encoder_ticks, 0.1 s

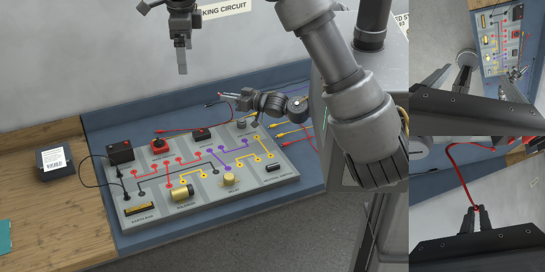R joints -34 29 -1 111 37 -9 -141, 378 -536 161, 89 -44 -12, 46 87 17, 12. L joints 153 -16 -130 81 -30 67 -157, 450 -80 590, 0 0 -100, 0 -100 0, 110. Torso joints 933. Base. Camera 317 898 1135, 8 -77 -63, -100 -6 -5
1656,2378,2039,3306,2468,1950,443,12,3789,1865,574,2967,1705,2814,265,110,933,0,0,2048

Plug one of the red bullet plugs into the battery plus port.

1689,2429,2042,3321,2359,1899,660,0,3790,1865,575,2967,1704,2815,265,110,933,0,0,2048
